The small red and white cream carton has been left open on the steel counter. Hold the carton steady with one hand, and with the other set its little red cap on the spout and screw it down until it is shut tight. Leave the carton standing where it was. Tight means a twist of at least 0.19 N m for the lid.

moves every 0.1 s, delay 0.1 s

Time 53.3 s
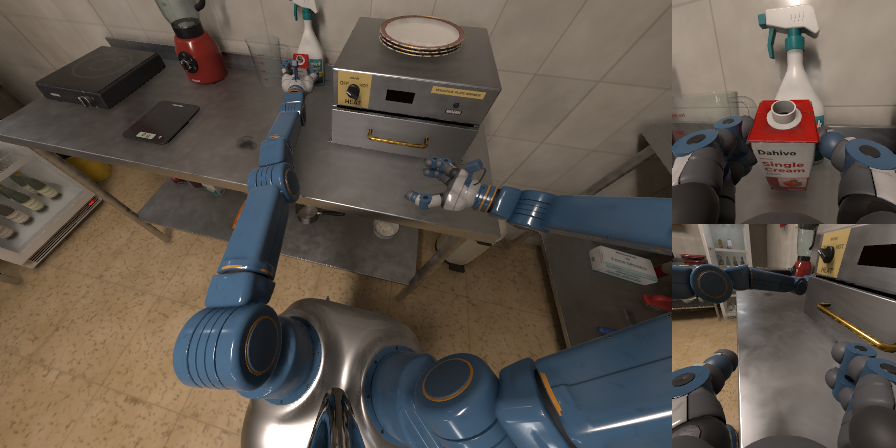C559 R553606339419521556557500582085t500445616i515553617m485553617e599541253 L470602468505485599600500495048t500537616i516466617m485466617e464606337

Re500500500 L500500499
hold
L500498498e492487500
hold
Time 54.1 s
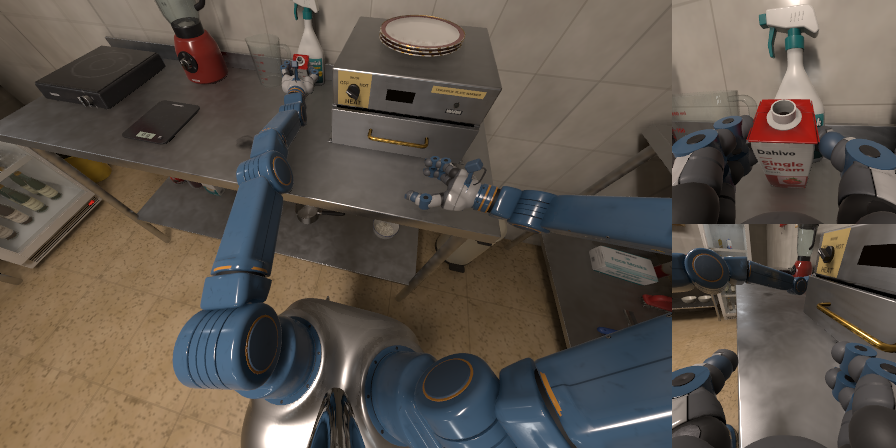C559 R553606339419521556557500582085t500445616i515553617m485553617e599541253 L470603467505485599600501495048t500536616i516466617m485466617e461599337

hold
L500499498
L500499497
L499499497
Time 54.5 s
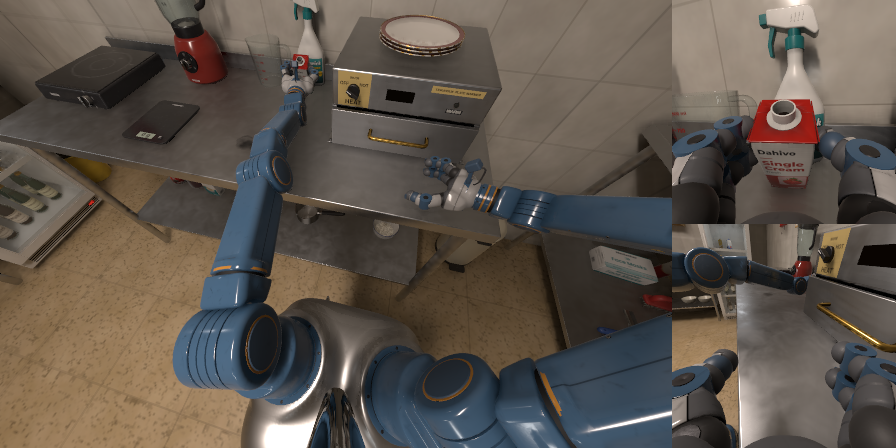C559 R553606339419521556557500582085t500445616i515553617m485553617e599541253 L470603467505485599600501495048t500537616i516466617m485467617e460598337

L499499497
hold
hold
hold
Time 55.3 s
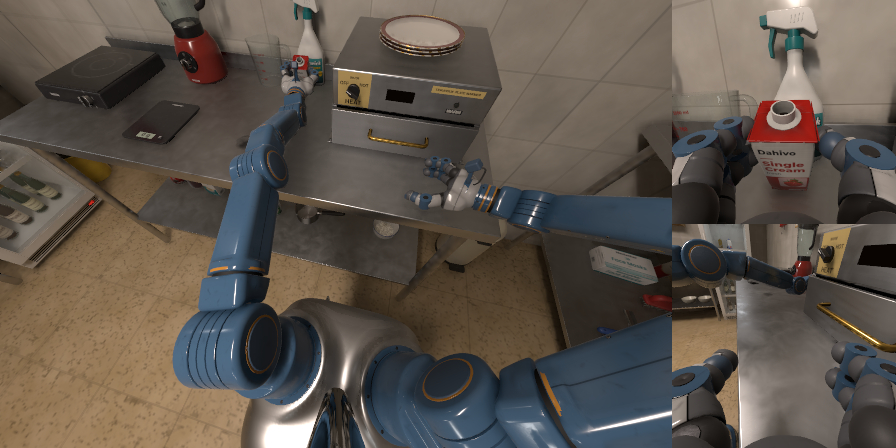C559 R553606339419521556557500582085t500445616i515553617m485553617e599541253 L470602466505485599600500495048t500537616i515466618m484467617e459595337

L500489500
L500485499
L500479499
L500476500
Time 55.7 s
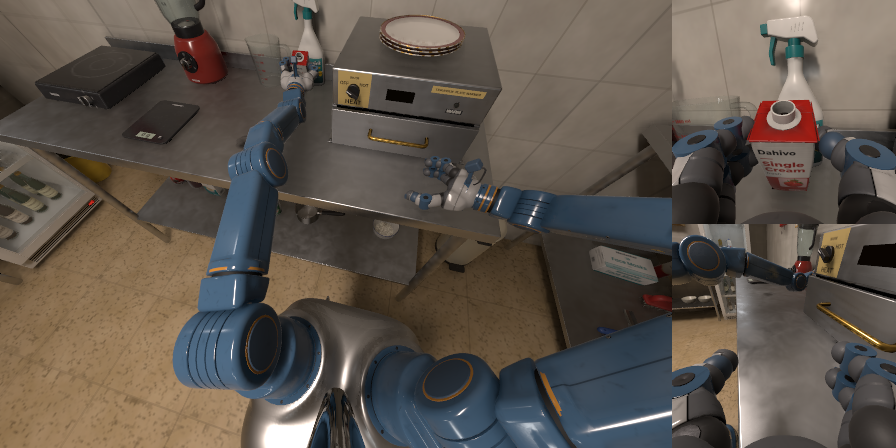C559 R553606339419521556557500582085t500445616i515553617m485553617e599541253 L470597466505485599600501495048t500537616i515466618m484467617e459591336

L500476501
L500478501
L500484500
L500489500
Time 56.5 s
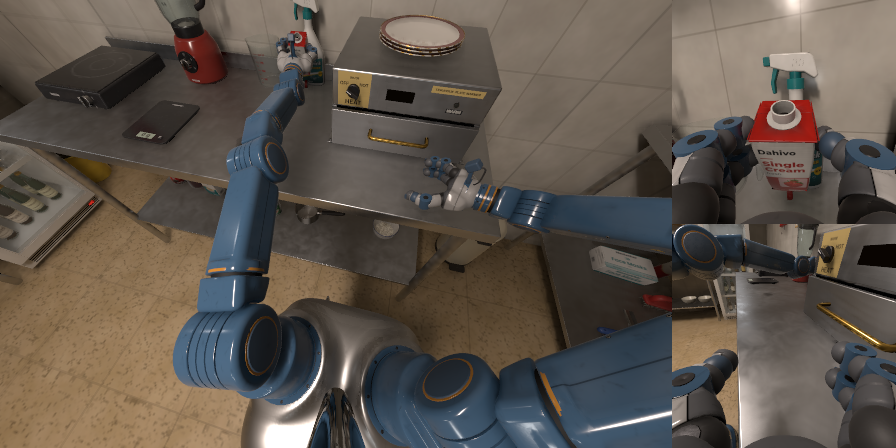C559 R553606339419521556557500582085t500445616i515553617m485553617e599541253 L470586467505485599600500495048t500537616i515466618m484467617e460589336

L499511500
L500518501501500501500
L500520500
L500520500502500501500
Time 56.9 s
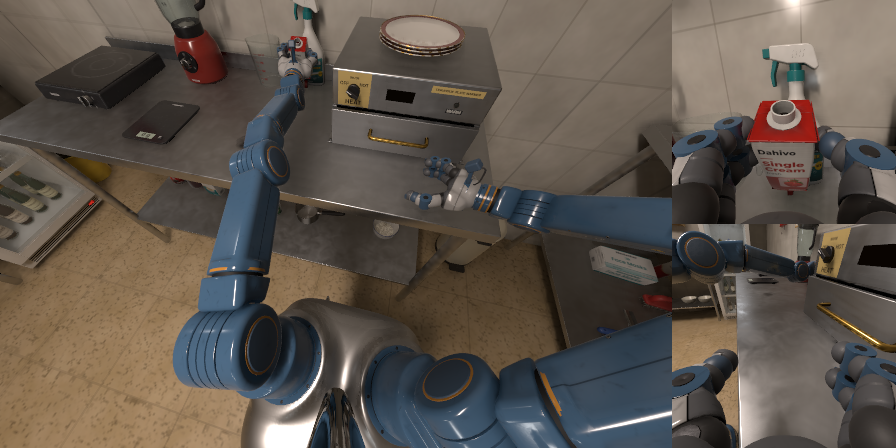C559 R553606339419521556557500582085t500445616i515553617m485553617e599541253 L470591467505485599600501495048t500537616i515466618m484467617e460592337

L500516500i500509497m502506499
L501514500
L500509499
L500506499
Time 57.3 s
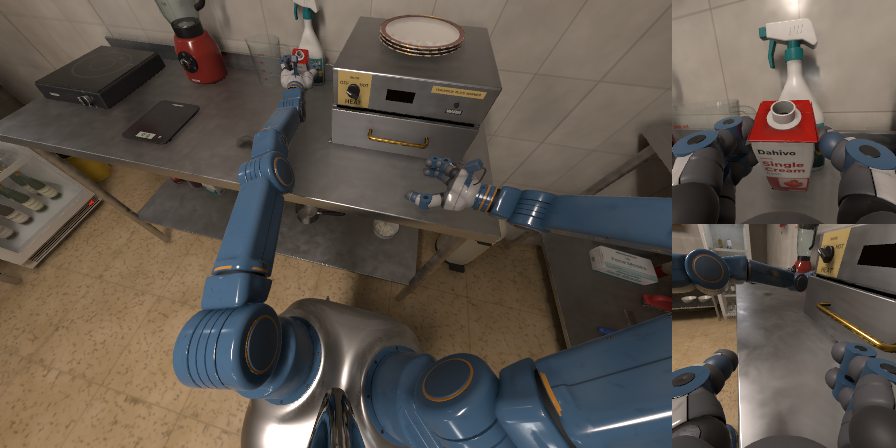C559 R553606339419521556557500582085t500445616i515553617m485553617e599541253 L470599467505483598600502495048t500537616i515466618m484467617e462600337

L500503499
L500502499
hold
L499499499
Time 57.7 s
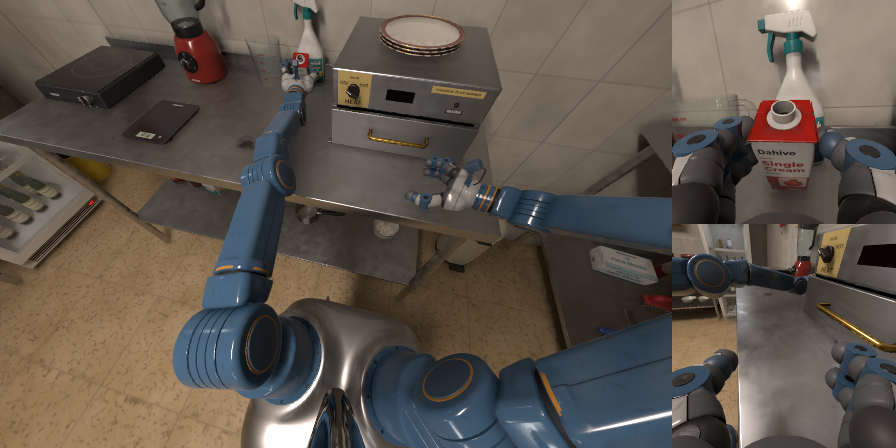C559 R553606339419521556557500582085t500445616i515553617m485553617e599541253 L470602467505483598600502495048t500537616i515466617m485467617e462602337

L500499500
hold
hold
hold
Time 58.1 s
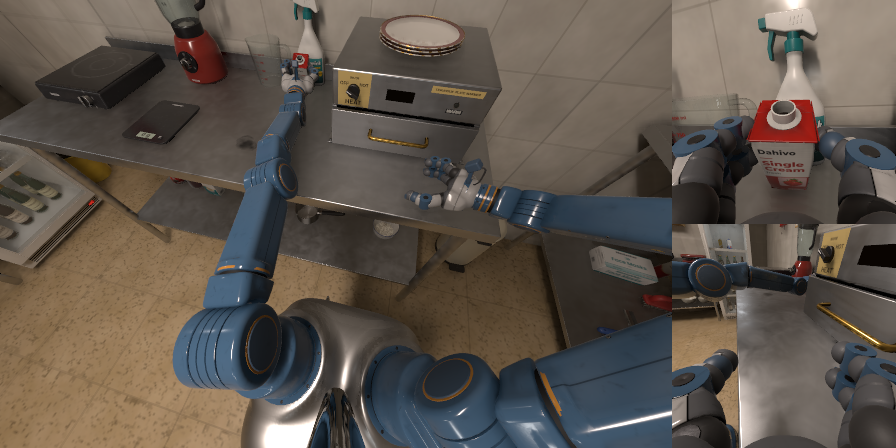C559 R553606339419521556557500582085t500445616i515553617m485553617e599541253 L470602468505484598600502495048t500537616i515466617m485467617e463604337

hold
L500499499500500501500
L500499499499500501500
L500498500498500500500
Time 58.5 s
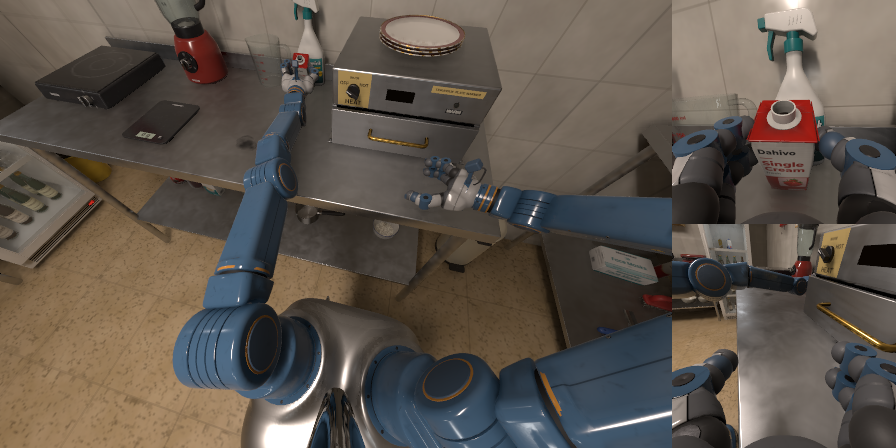C559 R553606339419521556557500582085t500445616i515553617m485553617e599541253 L470602468505484599600503495048t500537616i515466617m485467617e463603337

L500497500497500500500
L500497500497500500500
L500496500497500500500
L501497501496500500500
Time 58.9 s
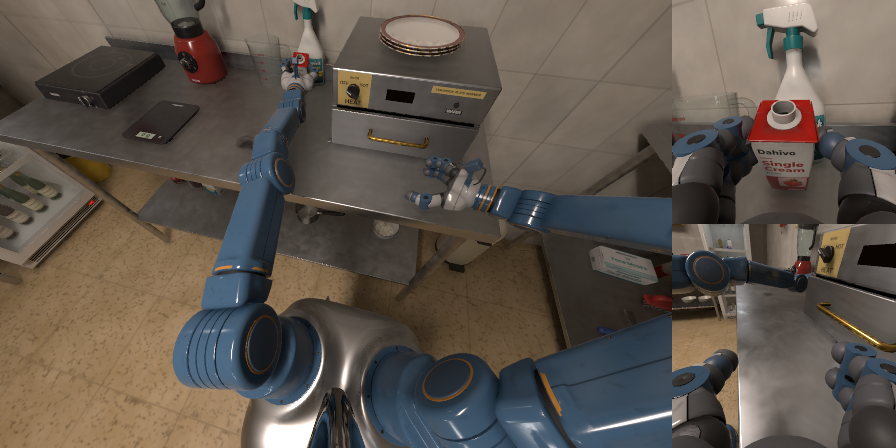C559 R553606339419521556557500582085t500445616i515553617m485553617e599541253 L470601468505489599600503495048t500537616i516466617m485466617e462600337

L501497501497500500500
L500497500497500500500
L499497499497500500500
L500496499497500500500
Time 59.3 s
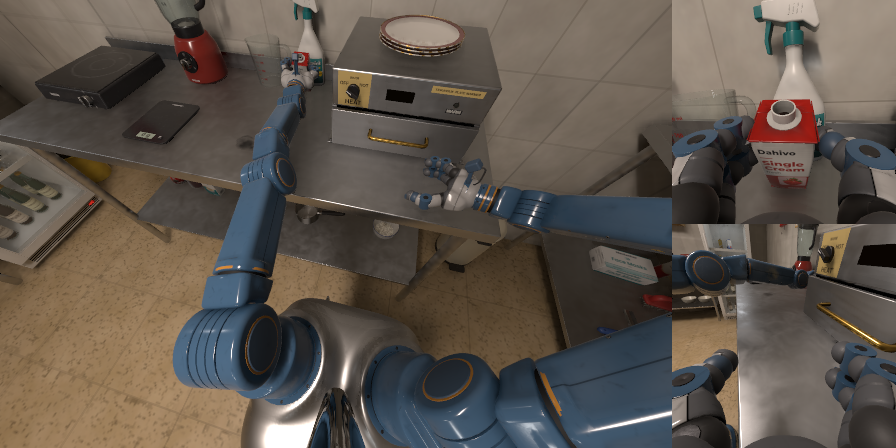C559 R553606339419521556557500582085t500445616i515553617m485553617e599541253 L470600468505494600600503495048t500537616i516466617m485466617e462598337

L500497499497500500500
L500497500497500500500
L500497499497500500500
L500497499
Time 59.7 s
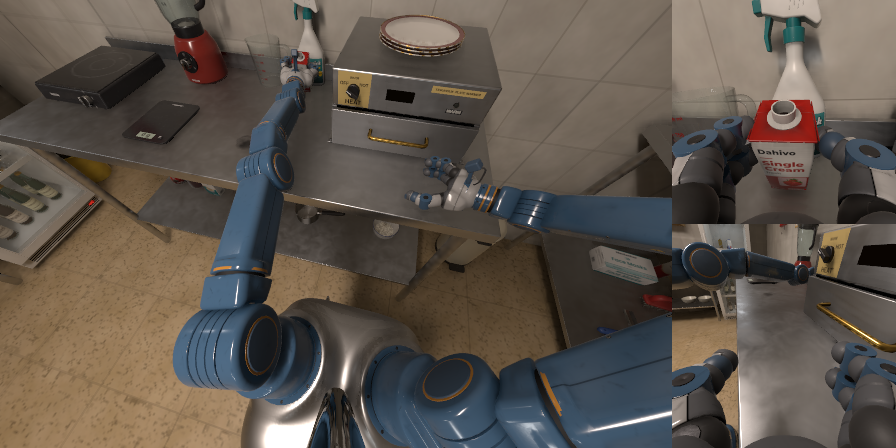C559 R553606339419521556557500582085t500445616i515553617m485553617e599541253 L470600469505499600600502495048t500537616i516466617m485466617e462597337

L499495499
L500495499
L500493499
L500489498
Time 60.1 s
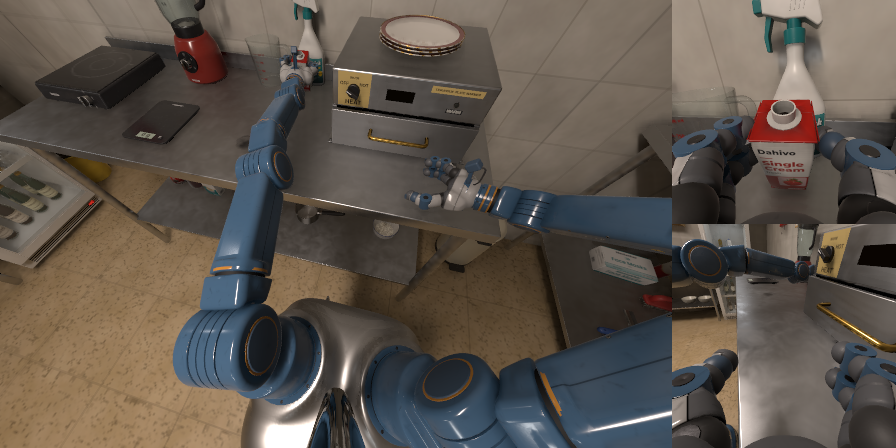C559 R553606339419521556557500582085t500445616i515553617m485553617e599541253 L470599468505500600600502495048t500537616i516466617m485466617e462594337

L500485498
L500479498502500500500
L501476499503500500500
L500475500503500500500
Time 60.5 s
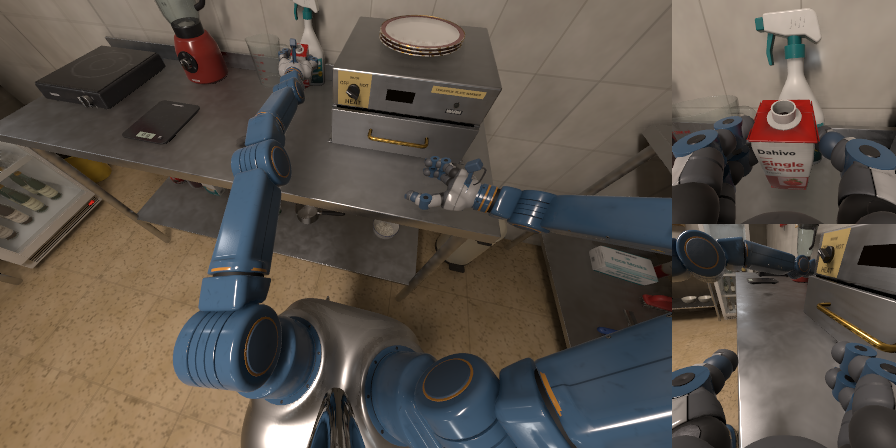C559 R553606339419521556557500582085t500445616i515553617m485553617e599541253 L470591468505499600600502495048t500537616i516466617m485466617e462590336

L500479499503500500500
L499484499
L500489499
L501495499
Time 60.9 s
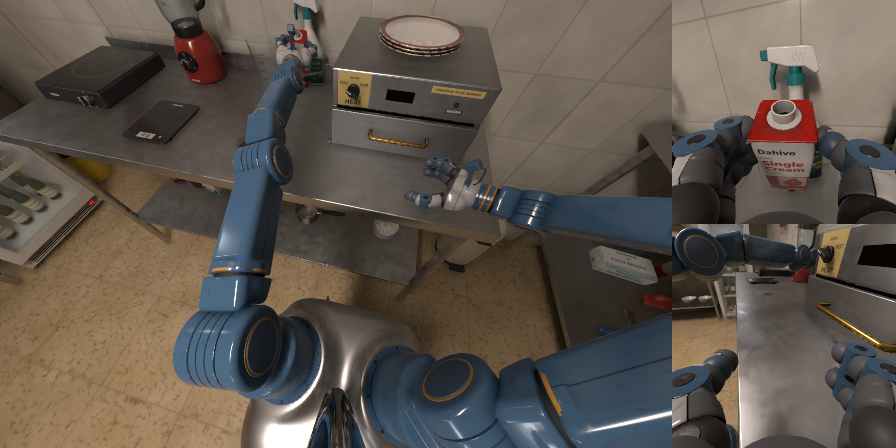C559 R553606339419521556557500582085t500445616i515553617m485553617e599541253 L470584468505496600600502495048t500537616i516466617m485466617e463590336

hold
L500498499501500500500
hold
hold
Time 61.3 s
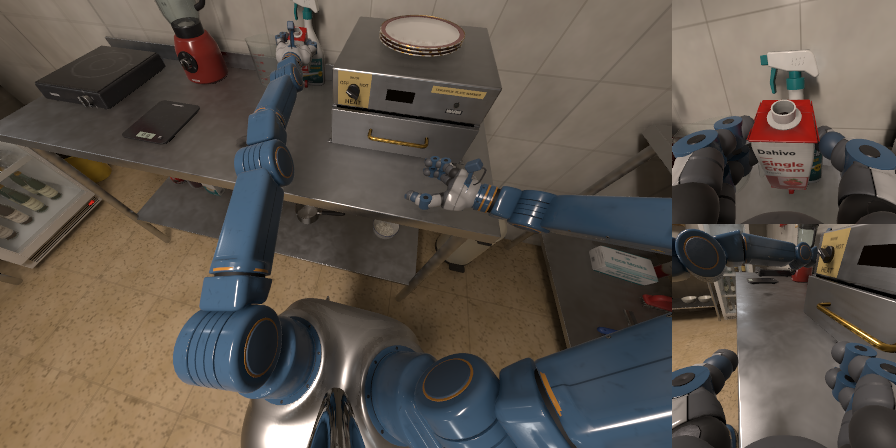C559 R553606339419521556557500582085t500445616i515553617m485553617e599541253 L470583468505496600600503495048t500537616i516466617m485466617e463590336

L499506500502500500500
L498514499503500500500
L497522499504500500500
L497523499505500500500
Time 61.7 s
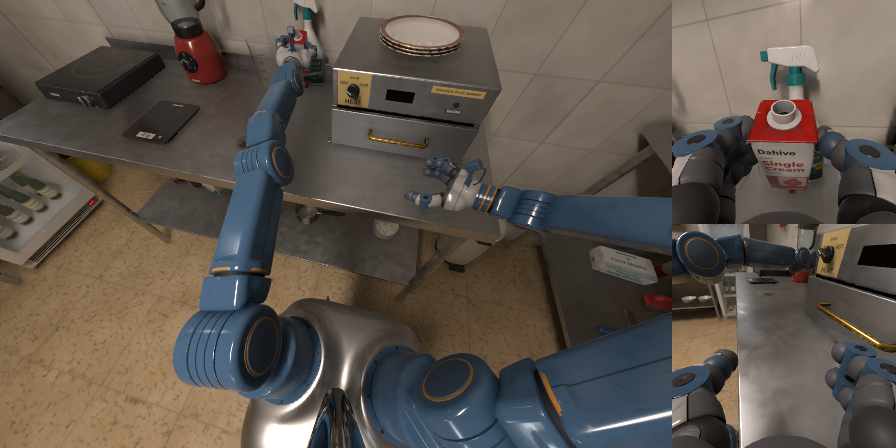C559 R553606339419521556557500582085t500445616i515553617m485553617e599541253 L470587468505494600600503495048t500537616i516466617m485466617e462591336

L498524499505500499500
L498522499504500499500
L499517498503500500500
L499512498
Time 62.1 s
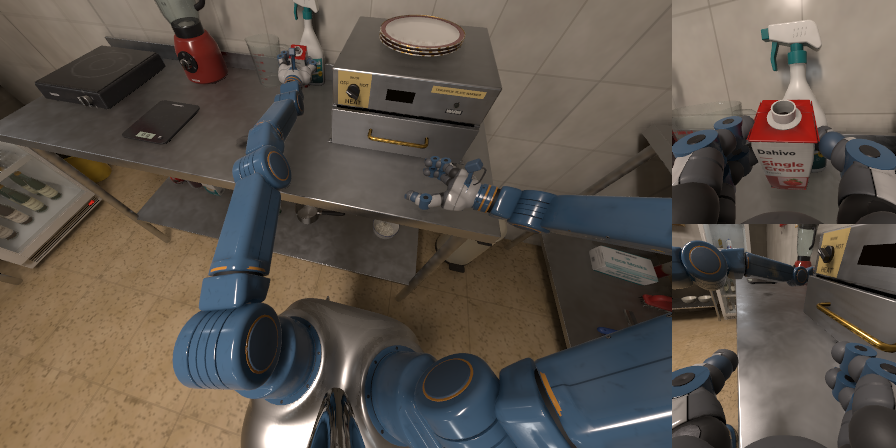C559 R553606339419521556557500582085t500445616i515553617m485553617e599541253 L469597468505488599600502495048t500537616i516466617m485466617e460597337

L500507499
L500504500
L500502500
L500501499
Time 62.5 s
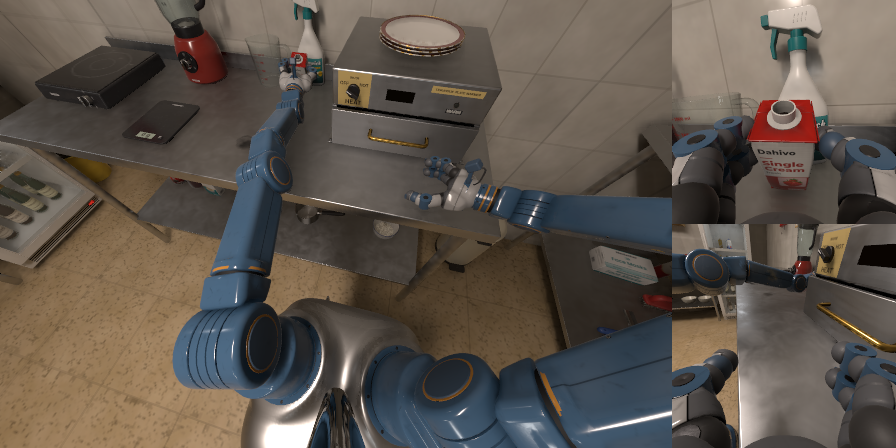C559 R553606339419521556557500582085t500445616i515553617m485553617e599541253 L469602468505486599600503495048t500537616i516466617m485466617e461601337

hold
L500499499
hold
hold
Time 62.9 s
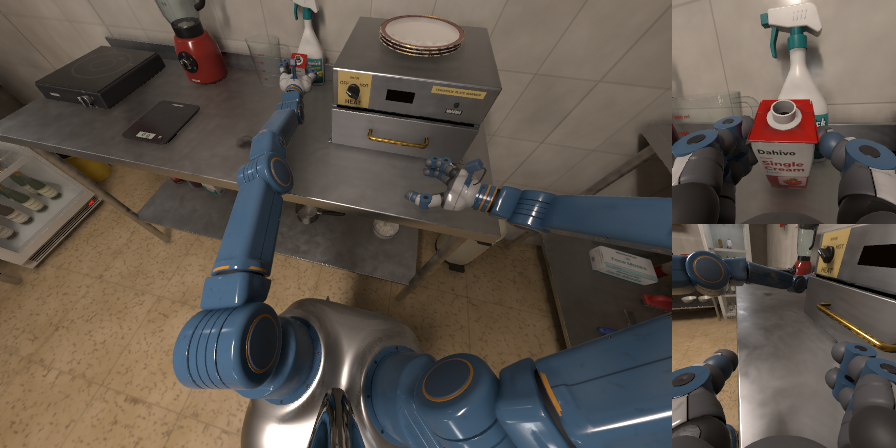C559 R553606339419521556557500582085t500445616i515553617m485553617e599541253 L469602468505486599600503495048t500537616i516466617m485466617e460600337

hold
L500499499499500500500
hold
L500499499499500500500
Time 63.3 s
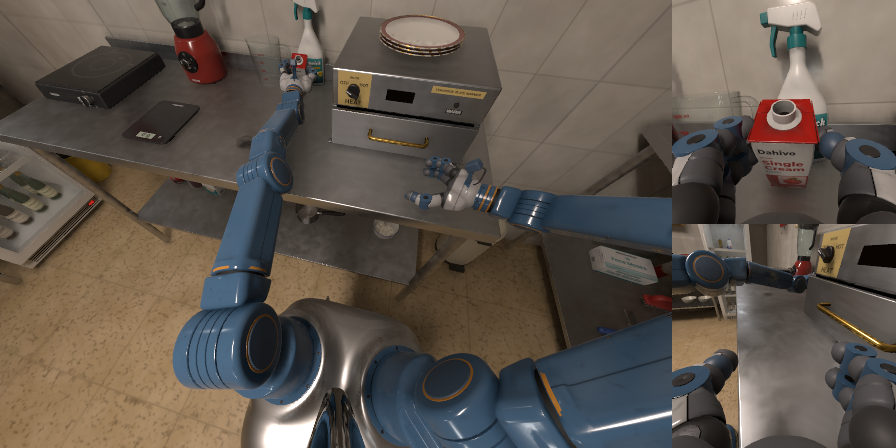C559 R553606339419521556557500582085t500445616i515553617m485553617e599541253 L469602468505487599600502495048t500537616i516466617m485466617e460600337

L500499499498500500500
hold
hold
hold
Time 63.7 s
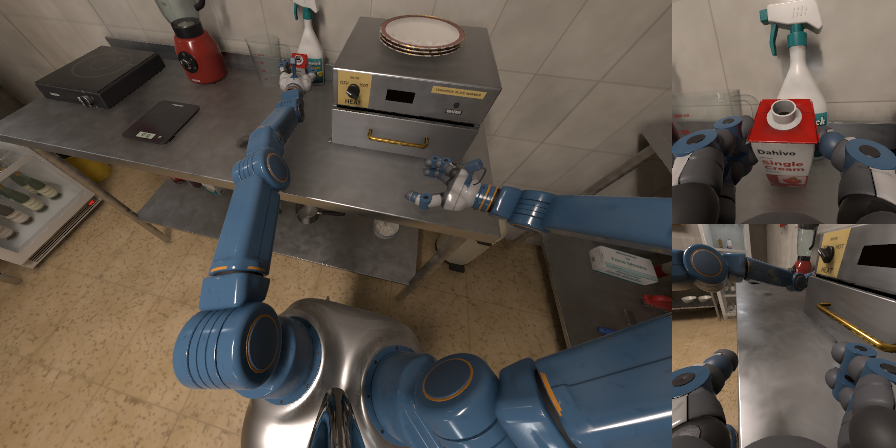C559 R553606339419521556557500582085t500445616i515553617m485553617e599541253 L469602468505489599600502495048t500537616i516466617m485466617e459597337

L500499499
L500498499499500500500
L499498499
L500498499498500500500
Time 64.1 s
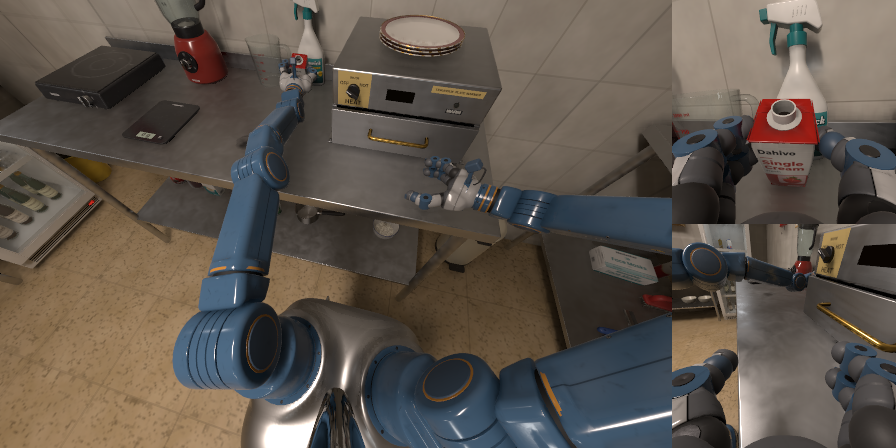C559 R553606339419521556557500582085t500445616i515553617m485553617e599541253 L469602467505490599600502495048t500537616i516466617m485466617e459596337

hold
L500498499499500501500
L500499499
hold
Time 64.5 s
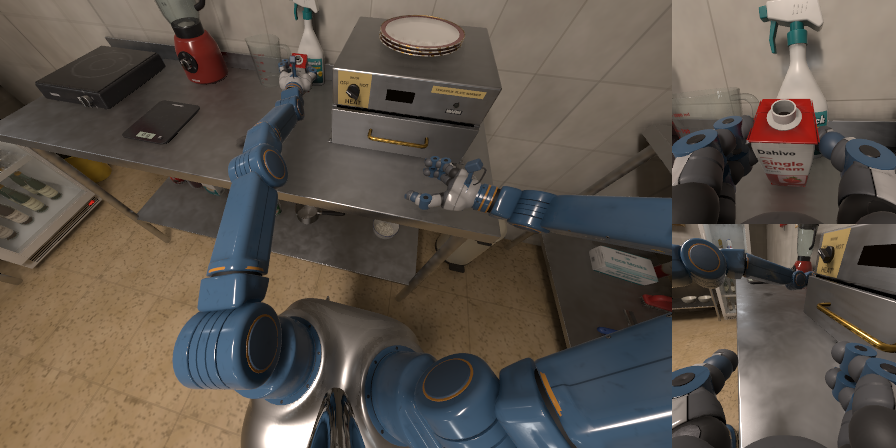C559 R553606339419521556557500582085t500445616i515553617m485553617e599541253 L469602467505492600600503495048t500537616i516466617m485466617e458594337

L500499499500500500500
hold
Lm500506499
hold
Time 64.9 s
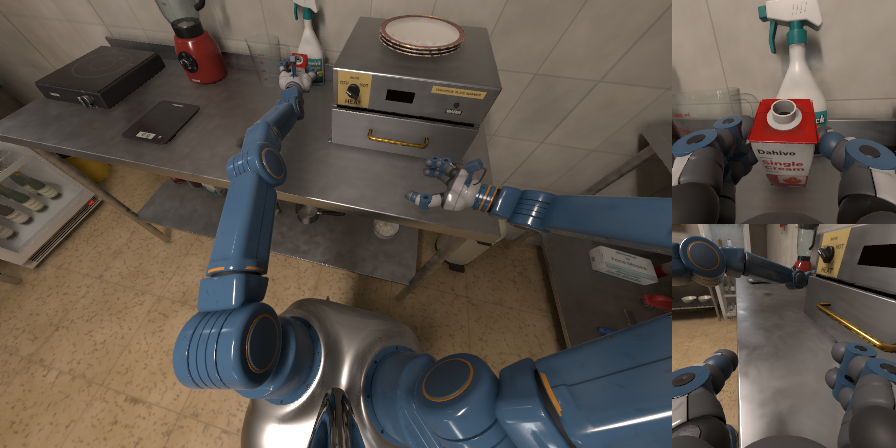C559 R553606339419521556557500582085t500445616i515553617m485553617e599541253 L469601467505493600600503495048t500537616i516466617m485466617e458593337

L500499500499500500500
L500498499
L500498499499500500500
L500498499498500500500
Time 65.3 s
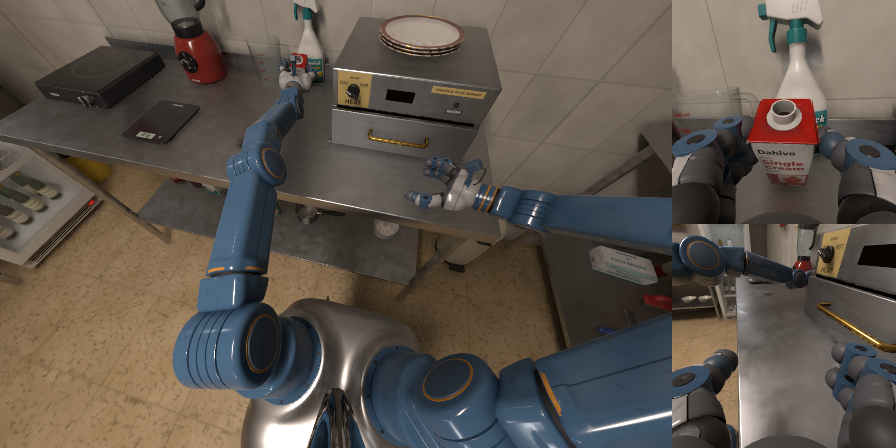C559 R553606339419521556557500582085t500445616i515553617m485553617e599541253 L469601467505494600600503495048t500537616i516466617m485466617e458593337

L500498499
L500498498499500500500
L499498499
hold
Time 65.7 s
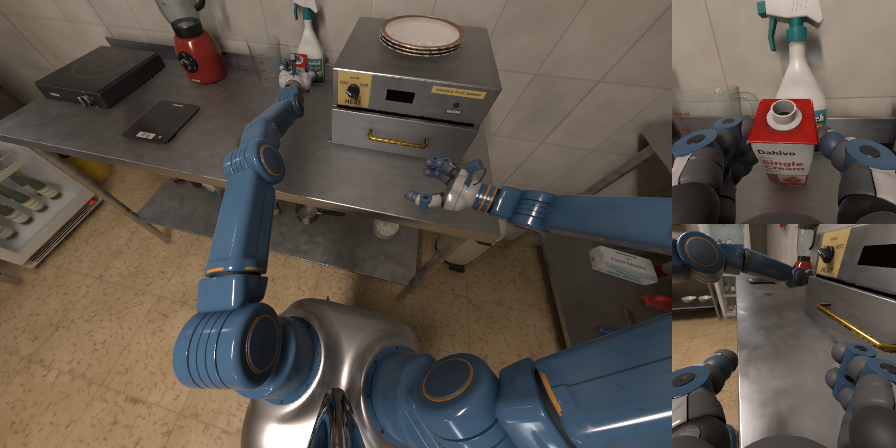C559 R553606339419521556557500582085t500445616i515553617m485553617e599541253 L469601467505496600600503495048t500537616i516466617m485467617e457591336

hold
hold
L500498499
hold
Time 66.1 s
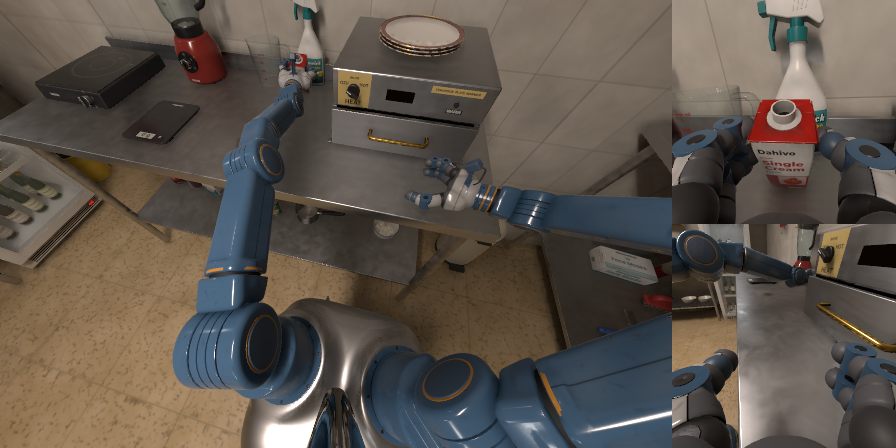C559 R553606339419521556557500582085t500445616i515553617m485553617e599541253 L468601467505496600600503495048t500537616i516466617m485467617e457590336

L500497499
L500496499
L500494499
L500493500
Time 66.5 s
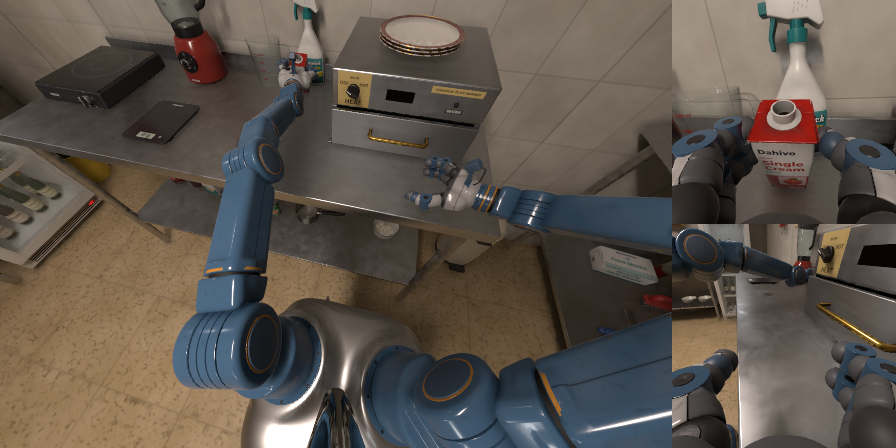C559 R553606339419521556557500582085t500445616i515553617m485553617e599541253 L469600467505496600600503495048t500537616i515466617m485467617e457590336

L500490500501500500500
L500487500502500500500
L500481500503500500500
L500476500504500500500
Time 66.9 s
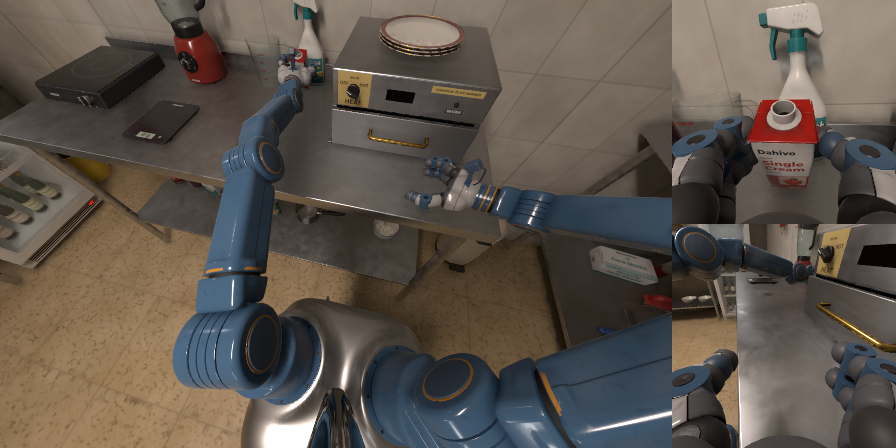C559 R553606339419521556557500582085t500445616i515553617m485553617e599541253 L469597467505495600600503495048t500537616i515466617m485467617e457589336

L500475500505500499500
L500479500504500499500
L500485500503500500500
L500490499
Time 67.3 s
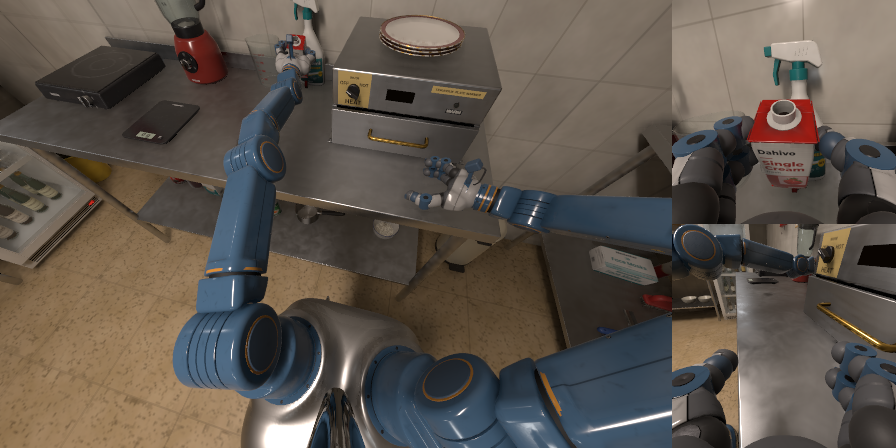C559 R553606339419521556557500582085t500445616i515553617m485553617e599541253 L469588467505490599600502495048t500537616i515466617m484467617e459589336

L500494499
L500496499501500500500
hold
hold
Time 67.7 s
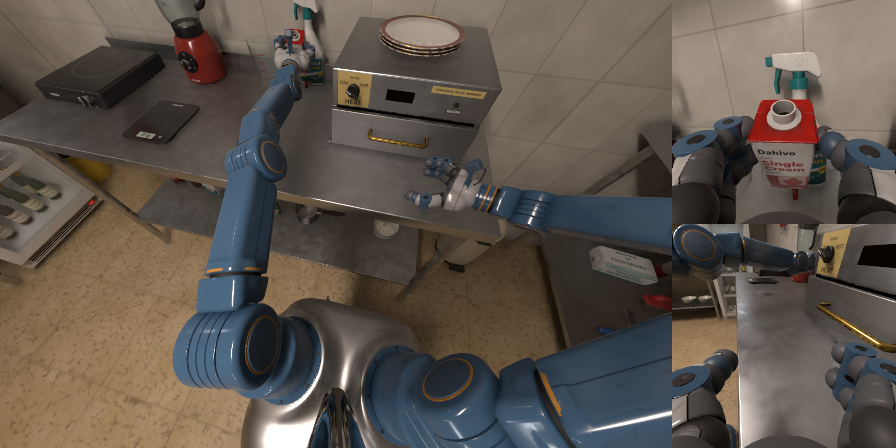C559 R553606339419521556557500582085t500445616i515553617m485553617e599541253 L469585467505489599600503495048t500537616i515466617m484467617e459588336

L499505500501500500500
L499512500
L499519500502500500500
L499522500
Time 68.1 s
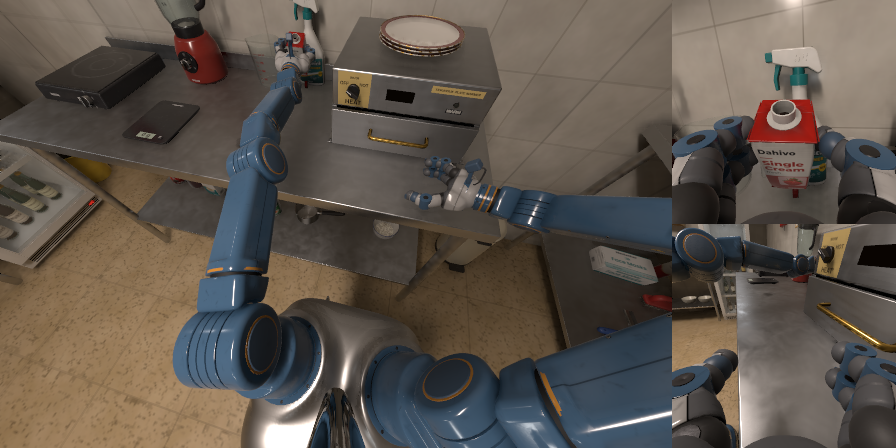C559 R553606339419521556557500582085t500445616i515553617m485553617e599541253 L468588468505488599600503495048t500537616i515466617m484467617e459591336

L499522500502500500500
L499519499
L499514499
L500510499
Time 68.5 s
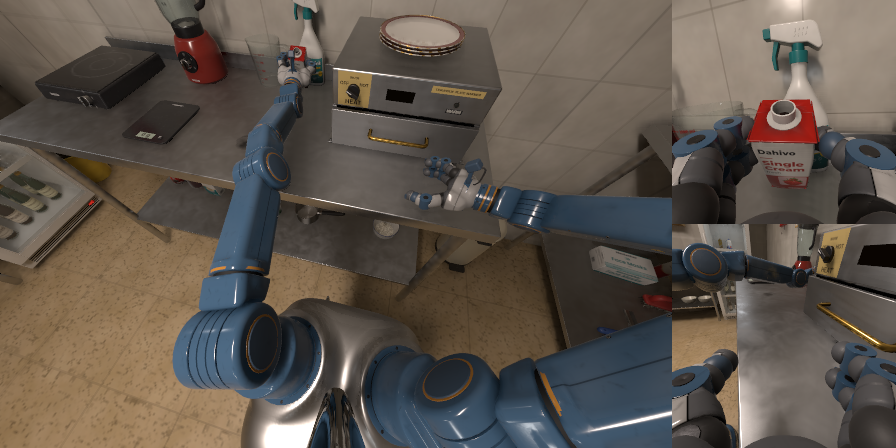C559 R553606339419521556557500582085t500445616i515553617m485553617e599541253 L468598468505486599600503495048t500537616i515466617m484467617e459598337

L500507499
L500504499
L500501499
L500501499
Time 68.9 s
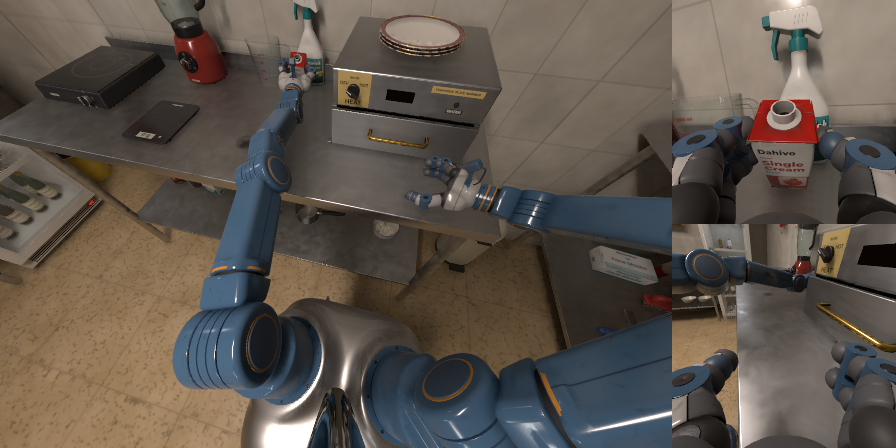C559 R553606339419521556557500582085t500445616i515553617m485553617e599541253 L468601468505486599600503495048t500537616i515466617m484467617e460600337

hold
hold
hold
hold
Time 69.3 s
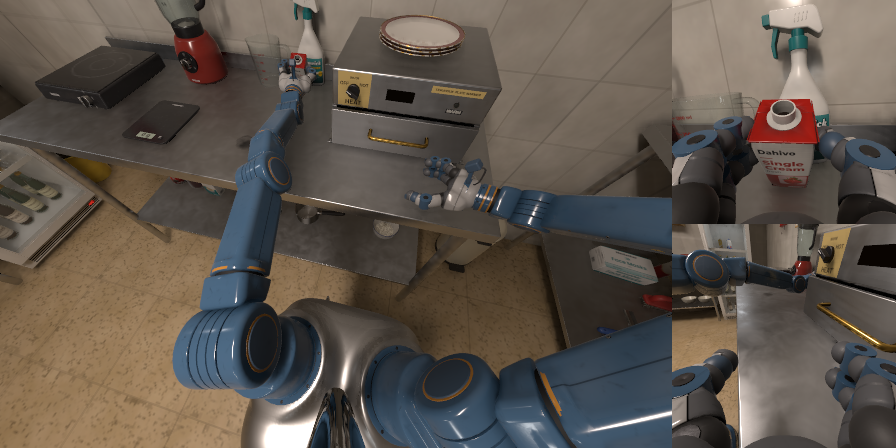C559 R553606339419521556557500582085t500445616i515553617m485553617e599541253 L468602468505486599600503495048t500537616i515466617m484467617e460600337

L500499499499500500500
L500499499498500500500
L500498499498500500500
L500499499
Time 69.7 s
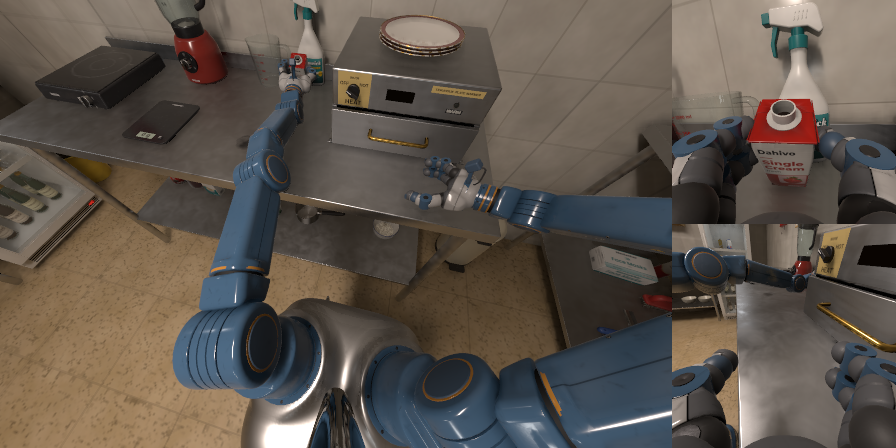C559 R553606339419521556557500582085t500445616i515553617m485553617e599541253 L468602467505487599600503495048t500537616i516466617m485467617e459598337

L500499499499500500500
hold
hold
hold
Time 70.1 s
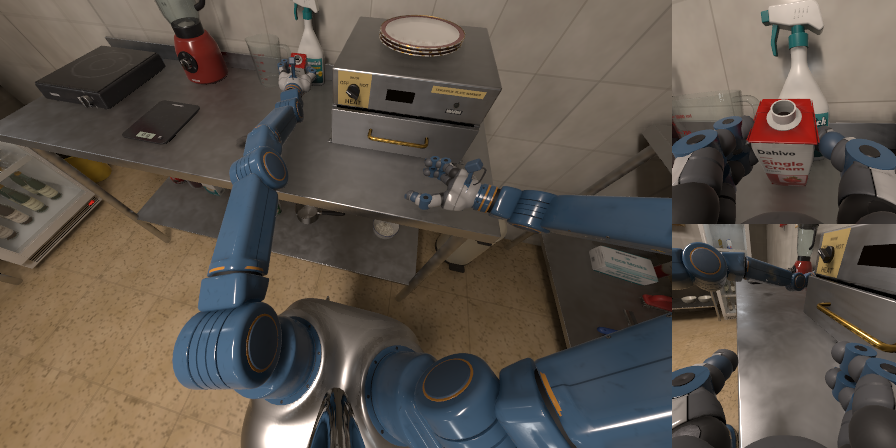C559 R553606339419521556557500582085t500445616i515553617m485553617e599541253 L468602467505489599600502495048t500537616i516466617m485467617e458596337

L500499499499500500500
hold
L499498499499500500500
L500499499498500500500
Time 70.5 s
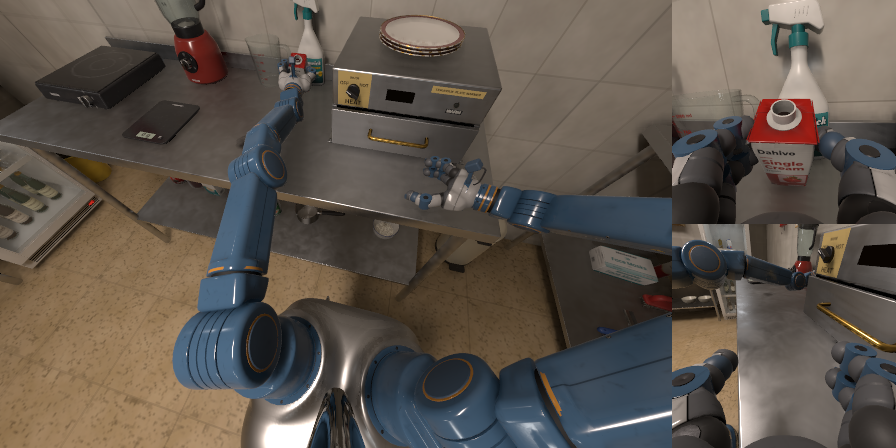C559 R553606339419521556557500582085t500445616i515553617m485553617e599541253 L468601467505490599600502495048t500537616i516466617m485467617e458595337

L500498499498500500500
hold
L500499499499500501500
L500499499
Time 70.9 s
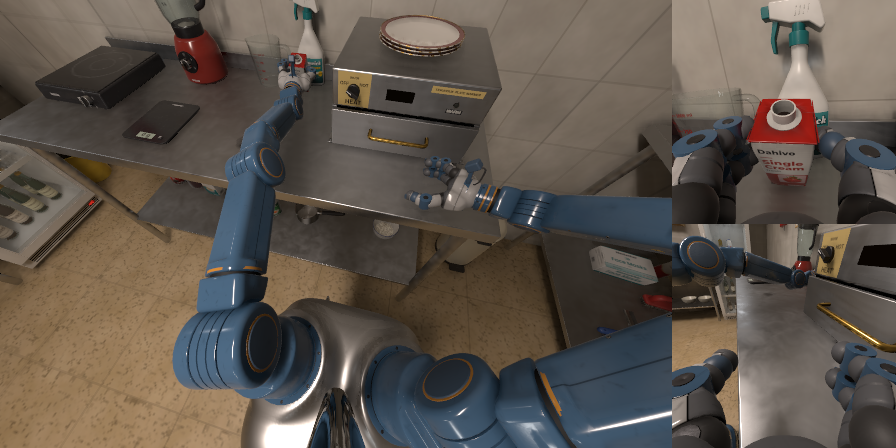C559 R553606339419521556557500582085t500445616i515553617m485553617e599541253 L468601467505493600600502495048t500537616i516466617m485467617e457593337

L500499499500500500500
hold
hold
L500498499
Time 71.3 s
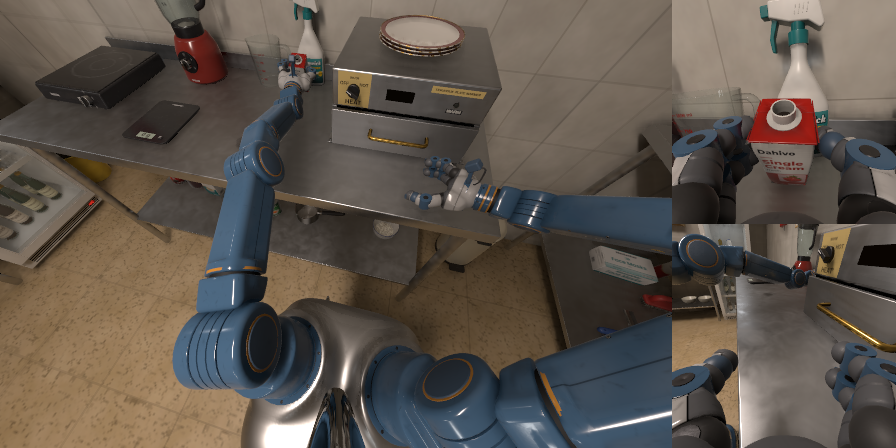C559 R553606339419521556557500582085t500445616i515553617m485553617e599541253 L468601467505493600600503495048t500537616i516466617m485467617e457593337

L500498499499500500500
L500498499498500500500
L500498498
L500498498499500500500
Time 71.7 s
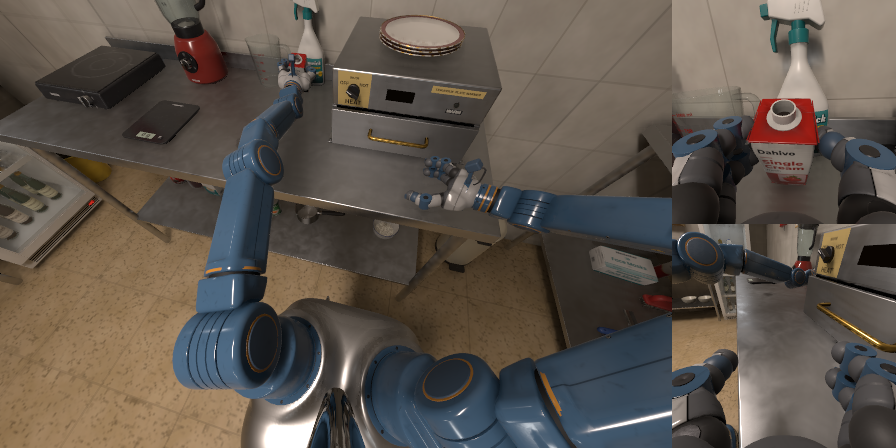C559 R553606339419521556557500582085t500445616i515553617m485553617e599541253 L468601467505495600600503495048t500537616i516466617m485467617e456591336

L499498499498500500500
L500498499
hold
hold
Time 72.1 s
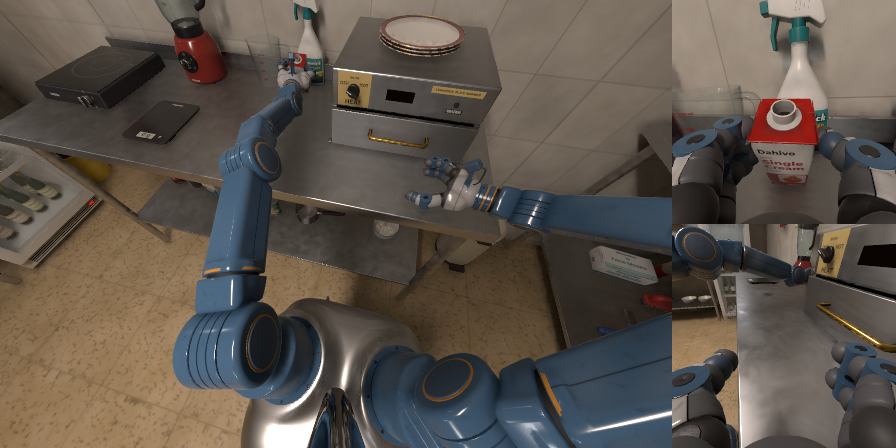C559 R553606339419521556557500582085t500445616i515553617m485553617e599541253 L468601466506497600600502495048t500537616i516466617m485467617e456589336

hold
L500498500
L500497500
L500496499
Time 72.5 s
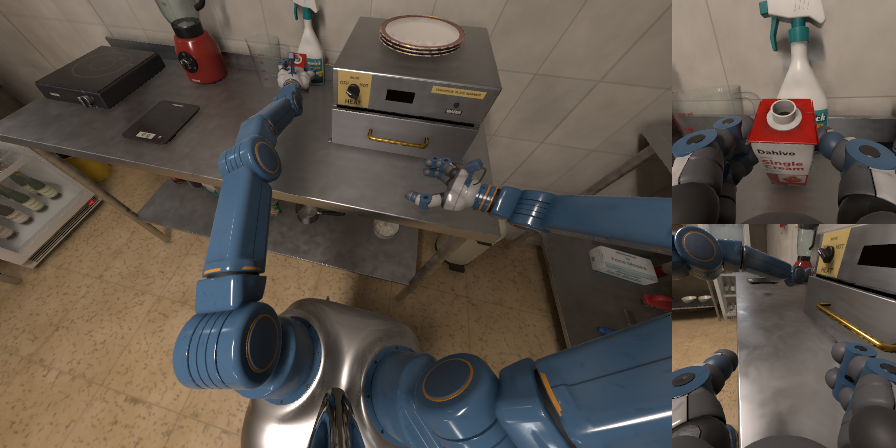C559 R553606339419521556557500582085t500445616i515553617m485553617e599541253 L468601466505497600600503495048t500537616i516466617m485467617e456589336

L500495499501500500500
L500495500502500500500
L500496501503500500500
L500497502505500500500
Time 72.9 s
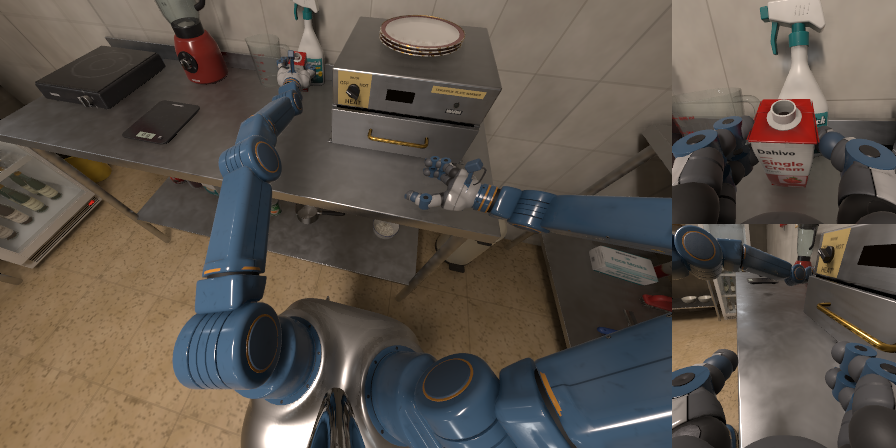C559 R553606339419521556557500582085t500445616i515553617m485553617e599541253 L468599466506496600600503495048t500537616i516466617m484467617e456589336

L500498503506500500500
L500500502505500500500
L500500501504500499500
L500500500
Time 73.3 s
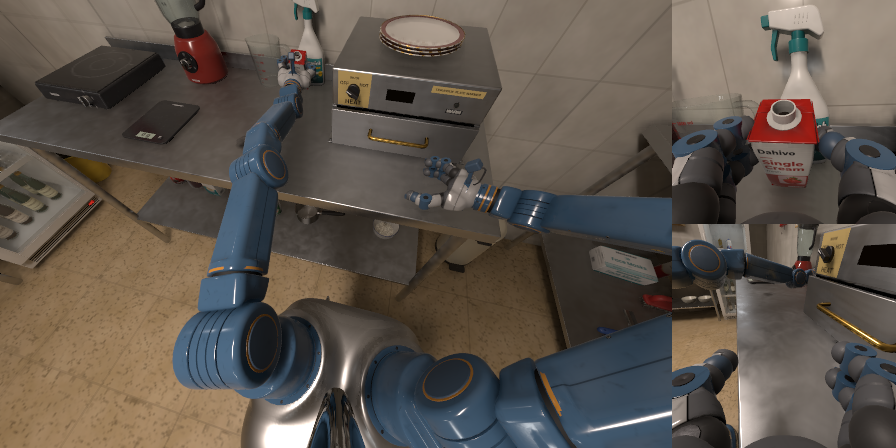C559 R553606339420521556557500582085t500445616i515553617m485553617e599541253 L468599468506490599600503495048t500537616i516466617m484467617e458596337

L500501499
L500502499
L499501499
L500501499
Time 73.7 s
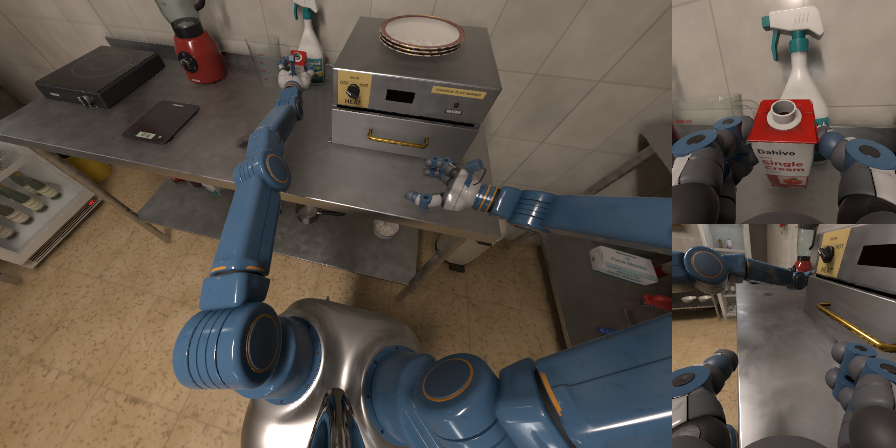C559 R553606339419521556557500582085t500445616i515553617m485553617e599541253 L468600468506488599600502495048t500537616i516466617m484467617e459599337

hold
L500499499
hold
hold
